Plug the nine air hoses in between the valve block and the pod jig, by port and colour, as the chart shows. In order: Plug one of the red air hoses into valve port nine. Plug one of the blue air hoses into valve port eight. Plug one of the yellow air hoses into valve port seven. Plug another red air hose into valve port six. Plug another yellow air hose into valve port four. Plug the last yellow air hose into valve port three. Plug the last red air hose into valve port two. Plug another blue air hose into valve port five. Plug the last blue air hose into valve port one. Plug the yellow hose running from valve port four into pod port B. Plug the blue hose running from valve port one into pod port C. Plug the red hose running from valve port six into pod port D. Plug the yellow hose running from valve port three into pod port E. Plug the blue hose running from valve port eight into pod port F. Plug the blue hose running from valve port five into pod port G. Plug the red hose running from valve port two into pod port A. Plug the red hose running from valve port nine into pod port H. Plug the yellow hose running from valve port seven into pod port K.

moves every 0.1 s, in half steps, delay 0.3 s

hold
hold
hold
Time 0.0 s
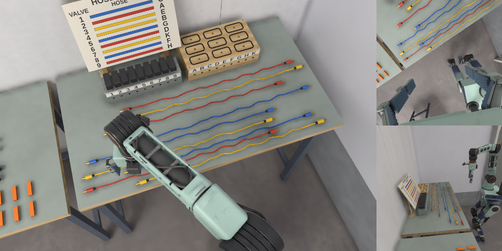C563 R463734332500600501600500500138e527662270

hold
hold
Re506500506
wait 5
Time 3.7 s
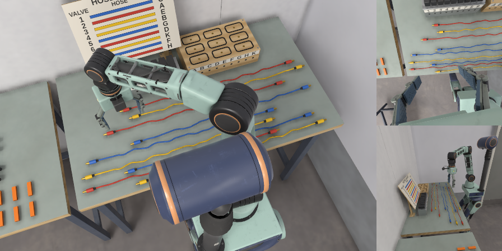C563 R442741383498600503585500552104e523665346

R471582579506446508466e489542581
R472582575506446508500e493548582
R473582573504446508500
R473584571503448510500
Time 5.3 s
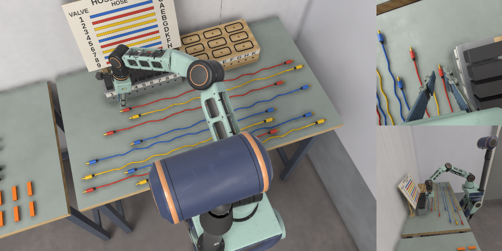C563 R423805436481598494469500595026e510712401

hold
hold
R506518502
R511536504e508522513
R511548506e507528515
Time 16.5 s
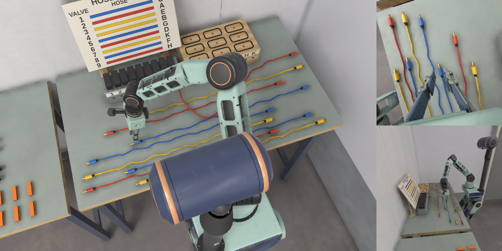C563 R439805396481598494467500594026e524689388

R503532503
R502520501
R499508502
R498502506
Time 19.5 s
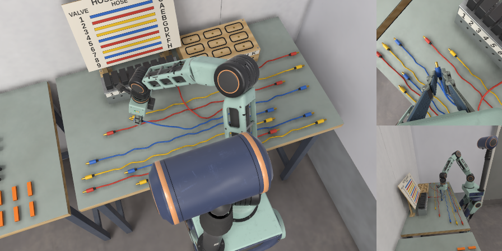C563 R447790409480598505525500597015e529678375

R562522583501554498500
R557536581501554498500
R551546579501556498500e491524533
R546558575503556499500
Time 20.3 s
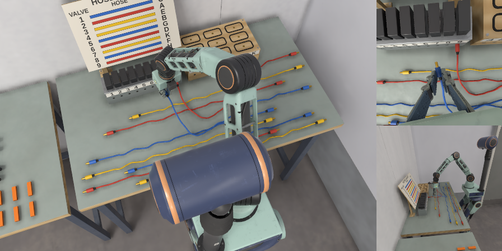C563 R472799444490598517589501546015e530680379

R499528516
R495516509
R499508504
hold
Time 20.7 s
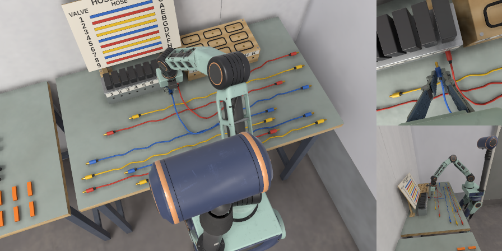C563 R474810453494598518595500531015e525688387

hold
hold
R501500509
R502500520
R500500523
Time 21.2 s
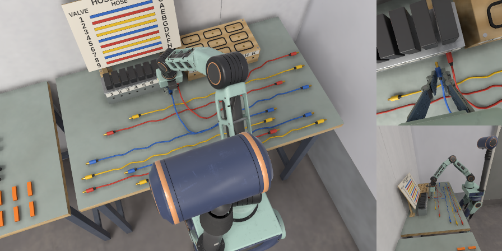C563 R474811453494598519595500531015e524689388

R497500522
R492500523
R492500525
R490500528
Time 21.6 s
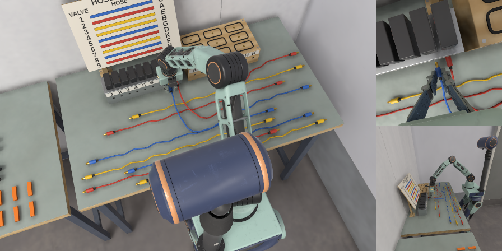C563 R474811457494598519595500531015e524691390

R489500532
R490500528
R492500523
R499498504
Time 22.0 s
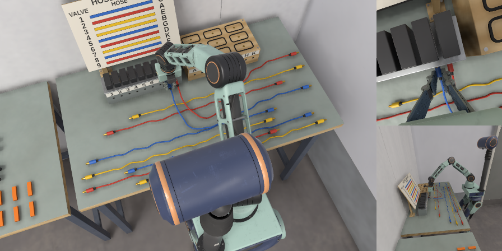C563 R473811460495598517595500531015e523694392

R503498492
R503498491
hold
hold
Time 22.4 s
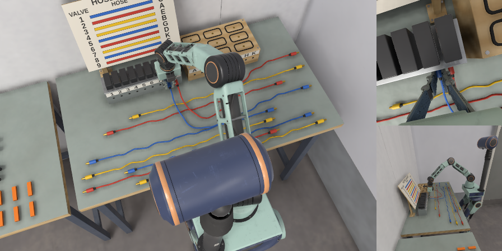C563 R473812462494598518595500531015e523694392

R501498496500500500511
R500498500
hold
R497496501
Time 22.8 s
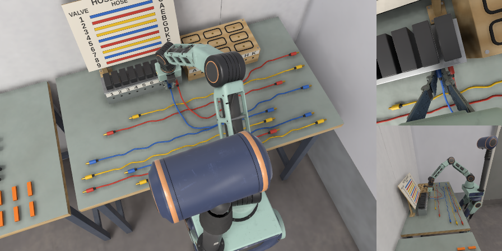C563 R473812461494598519595500531015e523694392

R499480497
R499460496500496500500e517484489
R494450492500484500500
R486452487498468499500
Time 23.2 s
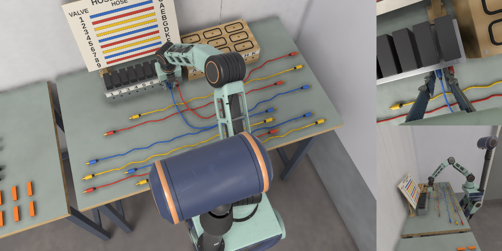C563 R472811461494598519595500531026e523694392

R469456474498454499500
R457464464499448502500
R451474458499444502500
R450484455500444500500
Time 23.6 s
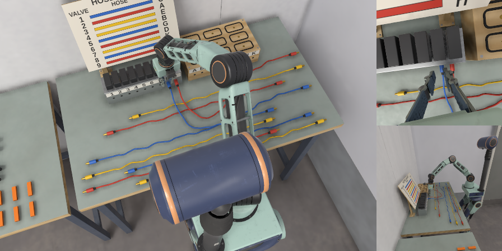C563 R470801459491598517588500547026e527690389

R446490454500442500500
R446494454499442502500
R448498455497442501500
R448504455498444499500
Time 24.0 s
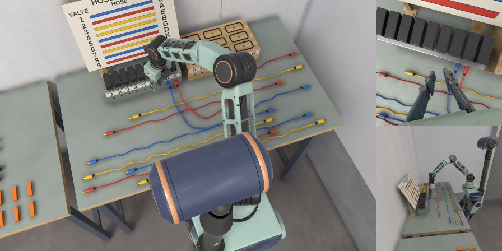C563 R459795450485598513561500579026e529689388

R446508454500444500500e492526523
R448512455499444502500
R451518458499444502500
R451526458499444502500
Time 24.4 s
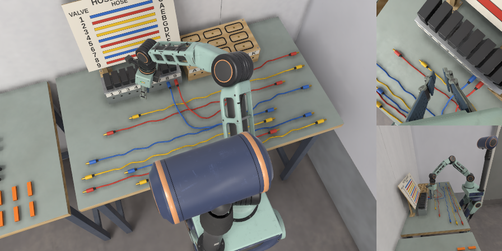C563 R448795439481598504522500598026e528692391

R459530465500452500500
R476530477500464500500
R486524487499480502500
R494520494
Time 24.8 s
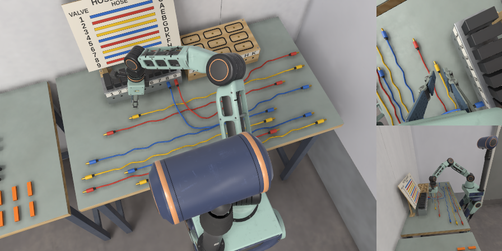C563 R437800430481598496480500598026e525699396

R498510499
hold
hold
R506520500
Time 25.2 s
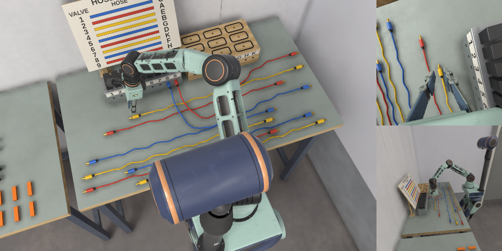C563 R434805428481598493468500595026e522704399

R512540502
R513552505
R511552504
R506542500
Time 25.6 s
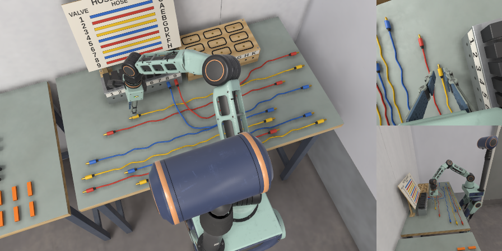C563 R435808428481598493468500595026e522704399

R504530499
R502518501
R500510500
Re501506503
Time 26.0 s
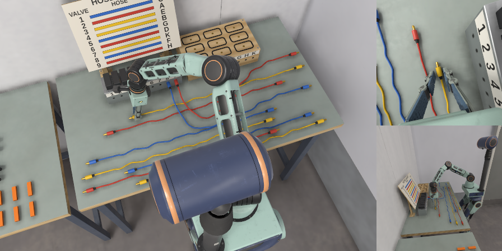C563 R437818428481598493468500595026e522709402

hold
hold
hold
R500502500500500500475
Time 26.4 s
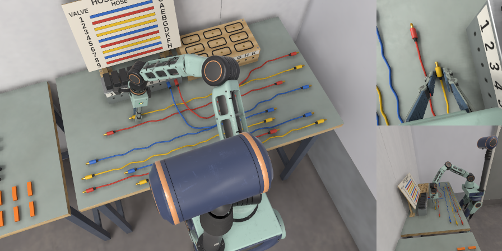C563 R437820428481598493468500595026e522710403

hold
hold
hold
hold
hold
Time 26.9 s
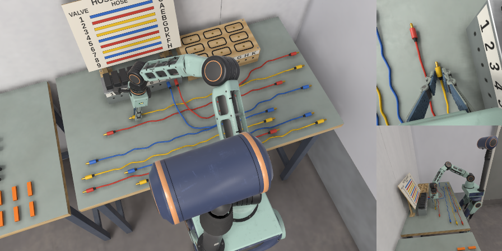C563 R437820428481598494468500595016e522710403

hold
hold
R496480499500508500500
R492456497500520500500
R492432497500538500500
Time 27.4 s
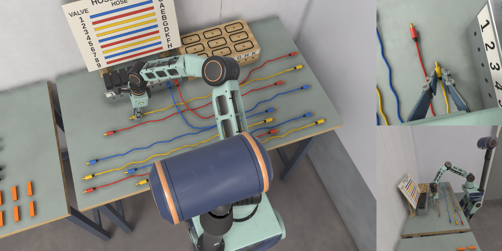C563 R437820428481598493468500595015e522710403

R496418499501552498500
R506412502501560498500
R519416507498560499500e511436449
R540428514498560499500e523442453
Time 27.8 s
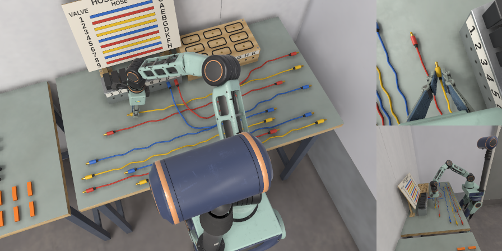C563 R436811428480598497483500599015e522703399

R558444522498560499500e526448454
R571474529500560500500e523460459
R576500537501562498500e517472470
R573524540499560497500
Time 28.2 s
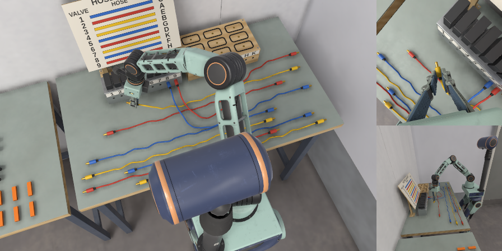C563 R441793430481598506528500596015e524688387

R563540543499560497500
R552556545501560498500
R540562543503558499500
R526560541503548499500
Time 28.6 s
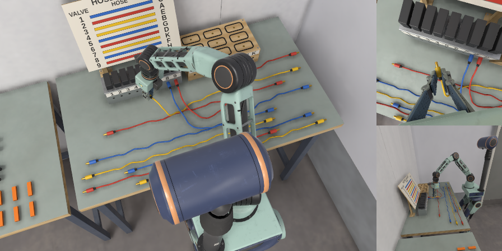C563 R456792437485598513568500574015e528682381

R512550534501536498500
R502538524500520500500
R499528516
R499516510
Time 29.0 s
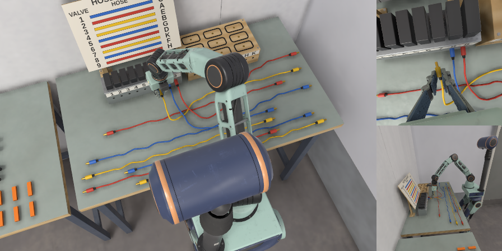C563 R465805446492598518592500539015e522686384

R498508506
hold
hold
hold
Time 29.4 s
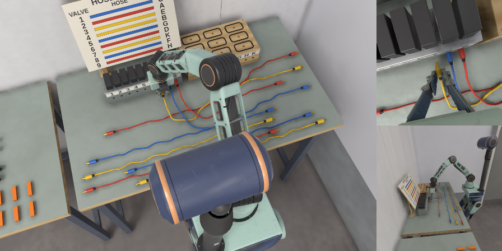C563 R465811450494598518595500531015e519690388

hold
hold
R503500510
R504500520
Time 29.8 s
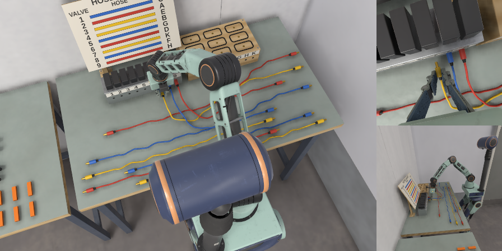C563 R465811451494598518595500531015e519690388

R500500523
R497500522
R492500523
R492500525
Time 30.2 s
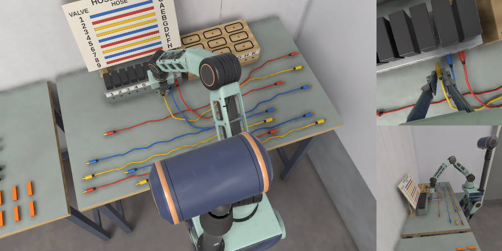C563 R466811453494598518595500531015e519691389

R490500530
R489500532
R490500528
R492500523506500502500
